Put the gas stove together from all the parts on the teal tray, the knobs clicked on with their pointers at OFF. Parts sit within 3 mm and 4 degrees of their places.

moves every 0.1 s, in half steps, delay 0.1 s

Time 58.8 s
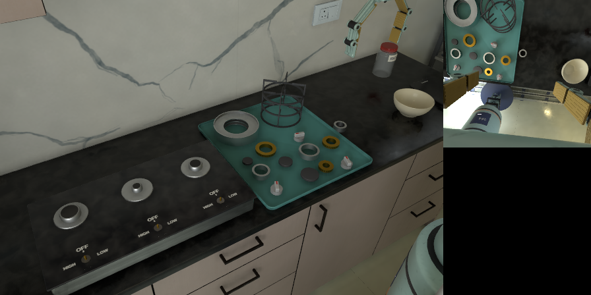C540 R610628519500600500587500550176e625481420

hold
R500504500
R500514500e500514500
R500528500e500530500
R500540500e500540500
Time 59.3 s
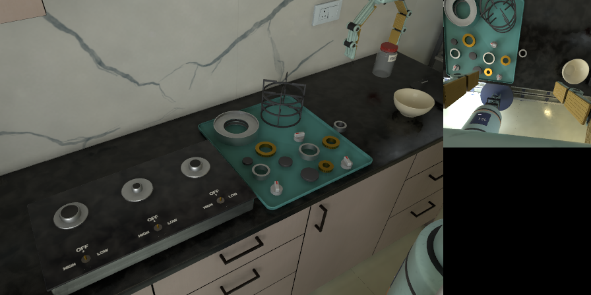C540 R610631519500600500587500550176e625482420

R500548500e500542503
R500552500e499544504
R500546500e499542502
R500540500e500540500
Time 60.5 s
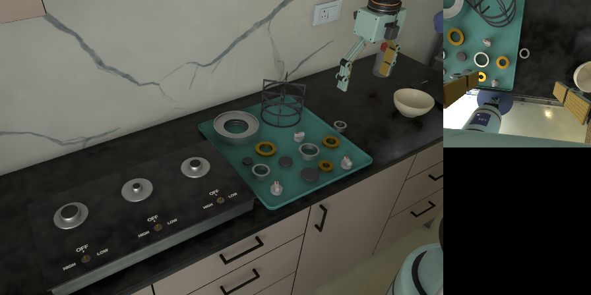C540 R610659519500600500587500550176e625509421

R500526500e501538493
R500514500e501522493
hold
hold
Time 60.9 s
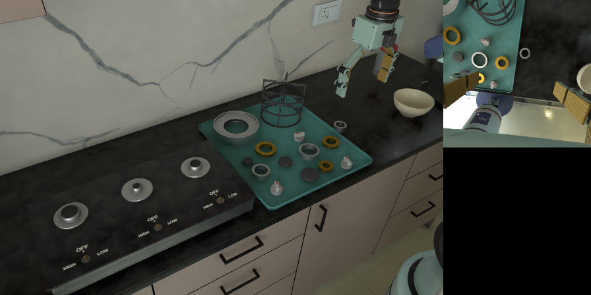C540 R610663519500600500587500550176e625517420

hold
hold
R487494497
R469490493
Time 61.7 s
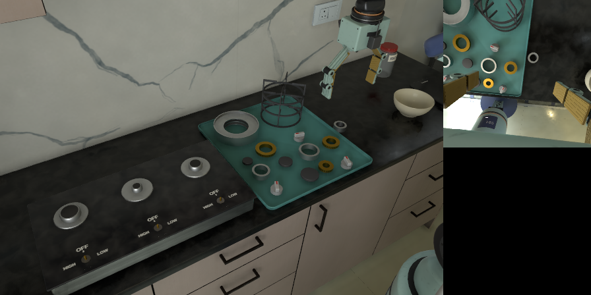C540 R596664516500600501589499546176e621516419

R402528481503510503500
R401530485502510504500
R401530491503508505500
R402528497502508507500
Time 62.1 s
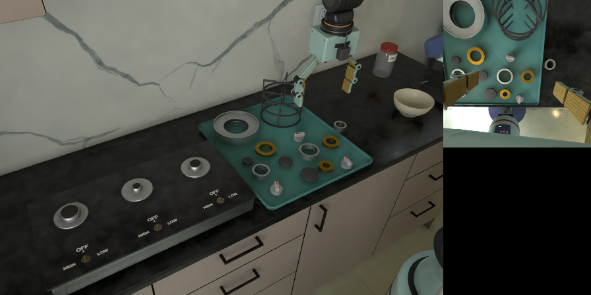C540 R574669513501600504592498539176e613517420

R401528501502510507500
R401530507503510505500
R400530511503508505500
R401530519503508505500
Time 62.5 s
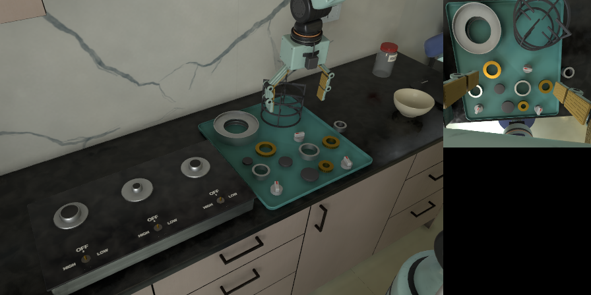C540 R553676513500600506595498532176e602521425

R403530529503510505500
R405528533505510507500
R408530539505508507500
R412532541506508505500
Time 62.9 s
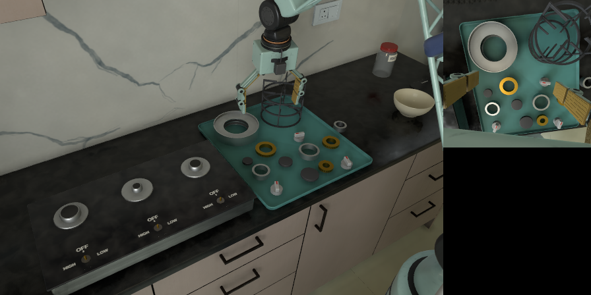C540 R532682519500600508597498525176e589528433

R413540542506512505500
R417546541506512505500
R428558537
R443564528
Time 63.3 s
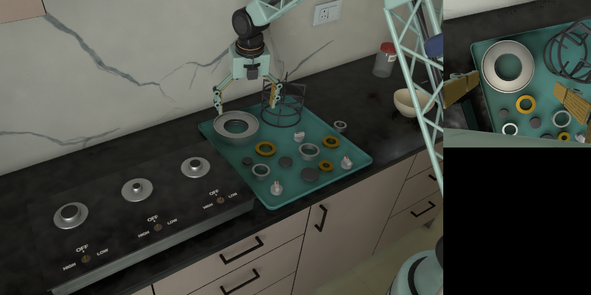C540 R513691528500599511599498517176e576537442

R466556519
R485542509
R497522503
hold
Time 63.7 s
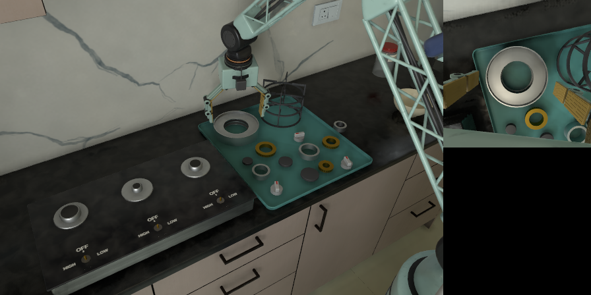C540 R507702531499599511599499517176e567546449

hold
R502500501
hold
hold
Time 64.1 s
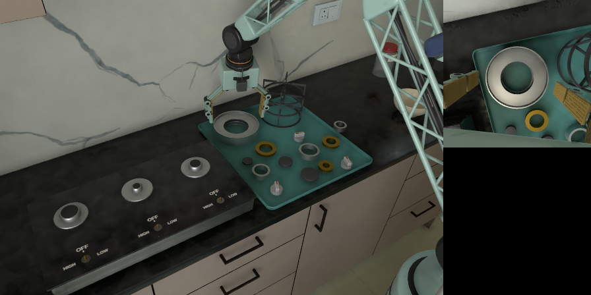C540 R507702531498599512599500517176e568545449

R502514501
R500530503
R499538504
R500534503
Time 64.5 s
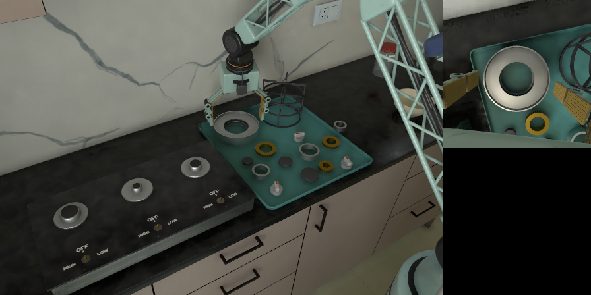C540 R507706532498599512599500517176e567547450

R500526503
R499518502
hold
R500502500
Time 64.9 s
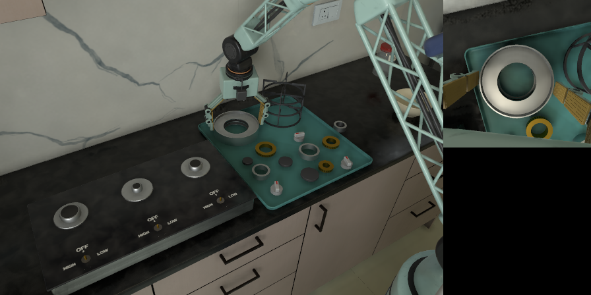C540 R507711532498599512599500517176e565550453

hold
R500500500500502500487
R500500500
R500500500500500500500
hold
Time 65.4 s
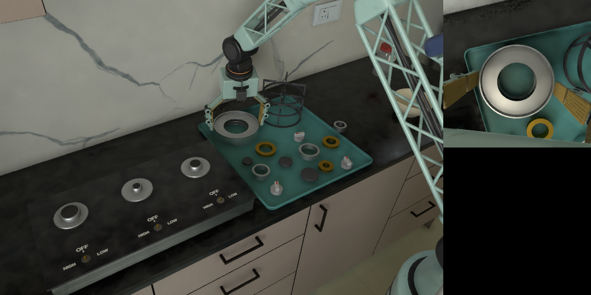C540 R507711532498599512599500516175e565550453

hold
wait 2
R500500500500500500490
hold
hold
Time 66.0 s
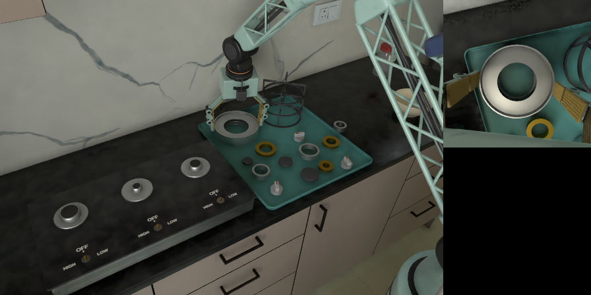C540 R507711532498599512599500517169e565550453

hold
hold
R500482500
R497462497
R484438484
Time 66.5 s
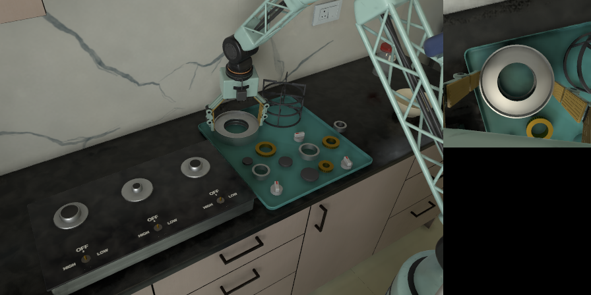C540 R507710532498599512599500517168e565549452

R469428469
R453434451
R439450439
R430468431
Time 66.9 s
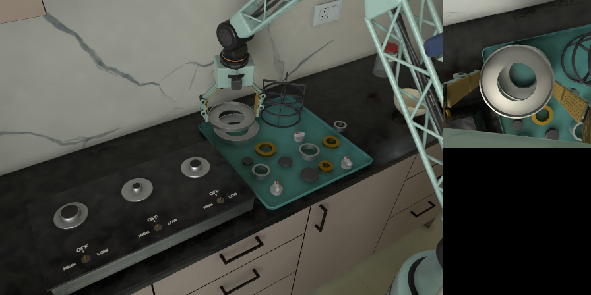C540 R501696526498599512599500516168e566543444

R426476429
R425484428
R426492426
R425494425
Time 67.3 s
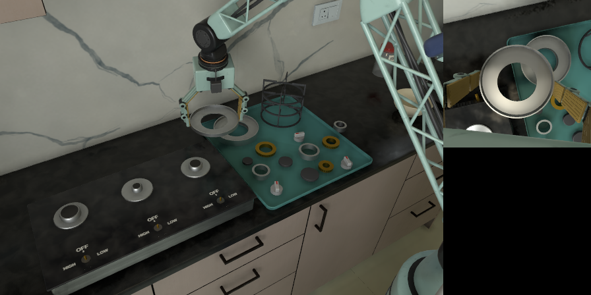C540 R485690510499599513599499516168e560541434

R425496425
R425496425
R425496425
R426494426
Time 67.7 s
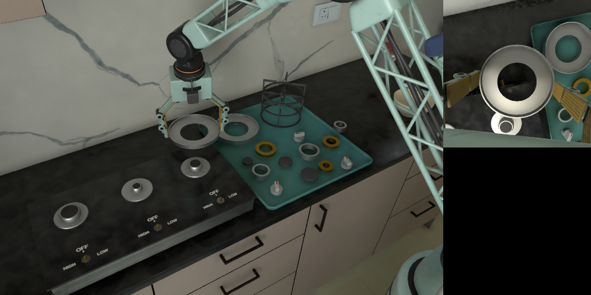C540 R469689494499599513599499516168e551542426

R425494428
R425496428
R425498425
R425496425
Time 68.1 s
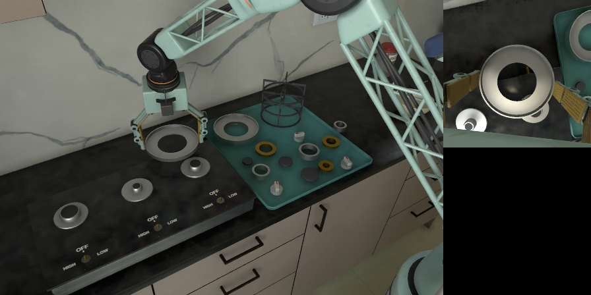C540 R452688478499599512599499516168e543545418

R423494426
R426496426
R426496426
R426494426
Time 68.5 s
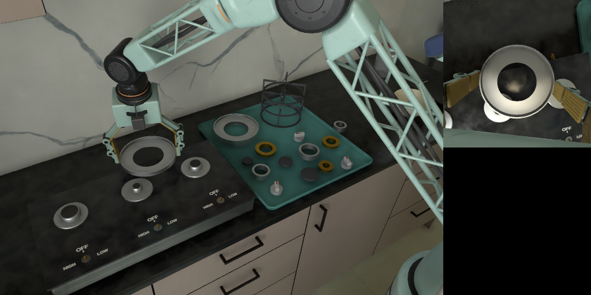C540 R436687461499599512599499516168e533549410

R423496426
R423496426
R425496425
R425496425
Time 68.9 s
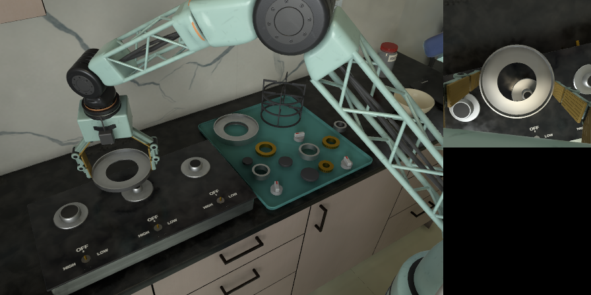C540 R419686445499599512599499516168e523556402

R426496426
R426498426
R426502426
R430516431
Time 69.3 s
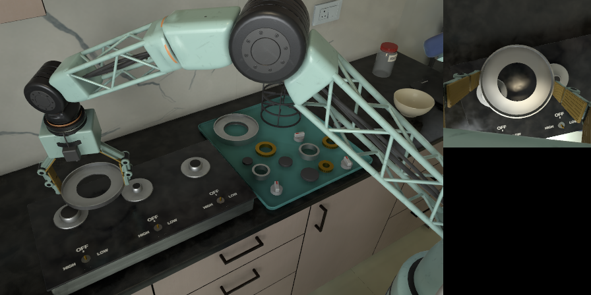C540 R403685429499599512599499516168e513564395

R438528441
R461536463
R483534483
R497520497
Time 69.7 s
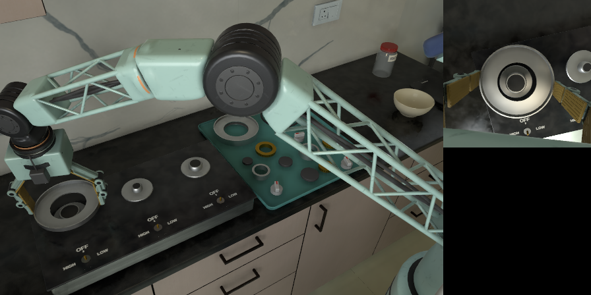C540 R390691416500599513599498516168e503575388

hold
R502498501
hold
hold
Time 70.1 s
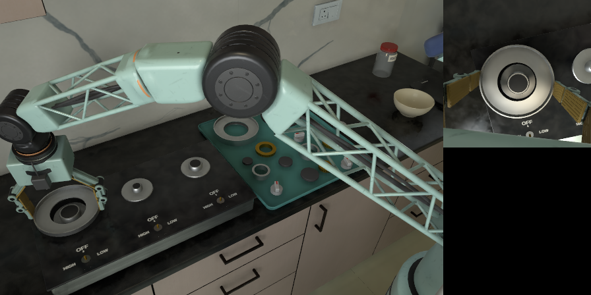C540 R390693416498599512599500517168e503575388

R503506500
R507512498
R505516497
R504512498
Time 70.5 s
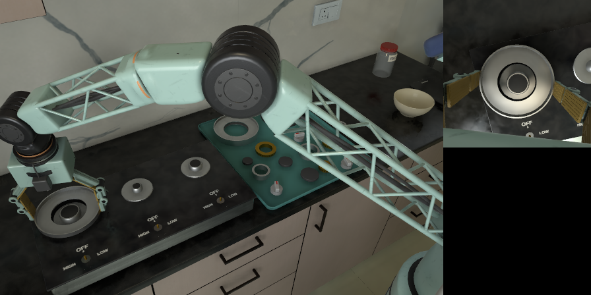C540 R390695416498599512599500517168e503575388

R501514498
R500512500
hold
hold
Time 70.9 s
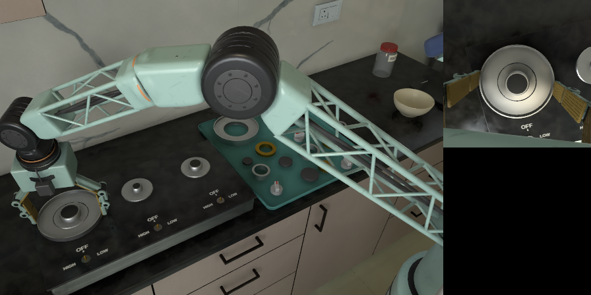C540 R391698415498599512599500517168e503576388

R500500500
hold
hold
hold
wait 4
